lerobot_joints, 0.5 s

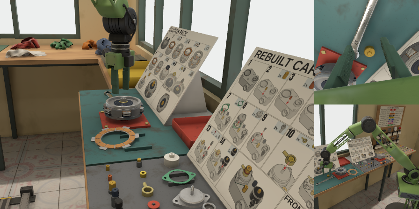R joints -13 45 90 0 45 95, 917 192 857, 0 0 -100, 99 13 0, 54. Torso joints 558. Base. Camera 185 -480 1154, 77 54 -33, 58 -81 4
{"j1.pos": -12.7, "j2.pos": 45.1, "j3.pos": 90.1, "j4.pos": -0.4, "j5.pos": 45.0, "j6.pos": 95.4, "grip.pos": 52, "t1.pos": 557.8, "forward.pos": 0.0, "left.pos": 0.0, "turn_left.pos": 0.0}

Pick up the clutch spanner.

{"j1.pos": -14.6, "j2.pos": 45.1, "j3.pos": 88.8, "j4.pos": -0.2, "j5.pos": 46.5, "j6.pos": 133.2, "grip.pos": 52, "t1.pos": 557.7, "forward.pos": 0.0, "left.pos": 0.1, "turn_left.pos": 0.0}
